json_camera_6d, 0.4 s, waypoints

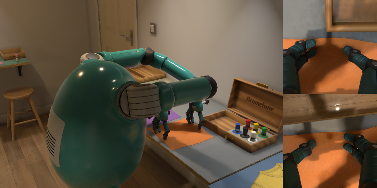R 102 203 1568, 1 92 40, -46 -35 82, 56, tips 0 -37 145, 12 36 147, -12 36 147. L 291 162 1655, 1 92 40, 45 35 -82, 55, tips 0 37 145, 12 -36 146, -12 -36 146. Base. Camera 796, -2 -93 -37
{"right": {"position": [0.102, 0.203, 1.568], "rotation": [-0.889, 0.192, -0.415, -0.457, -0.349, 0.818], "gripper": 0.056, "thumb": [0.000, -0.037, 0.145], "index": [0.012, 0.036, 0.147], "middle": [-0.012, 0.036, 0.147]}, "left": {"position": [0.291, 0.162, 1.655], "rotation": [0.892, -0.193, 0.409, 0.452, 0.352, -0.820], "gripper": 0.055, "thumb": [0.000, 0.037, 0.145], "index": [0.012, -0.036, 0.146], "middle": [-0.012, -0.036, 0.146]}, "base": [0.000, 0.000, 0.000]}

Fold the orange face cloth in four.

{"right": {"position": [0.101, 0.204, 1.568], "rotation": [-0.889, 0.193, -0.415, -0.457, -0.350, 0.818], "gripper": 0.051, "thumb": [0.000, -0.033, 0.145], "index": [0.012, 0.032, 0.147], "middle": [-0.012, 0.032, 0.147]}, "left": {"position": [0.291, 0.164, 1.656], "rotation": [0.892, -0.194, 0.408, 0.452, 0.352, -0.820], "gripper": 0.051, "thumb": [0.000, 0.033, 0.146], "index": [0.012, -0.032, 0.146], "middle": [-0.012, -0.032, 0.146]}, "base": [0.000, -0.001, 0.000]}
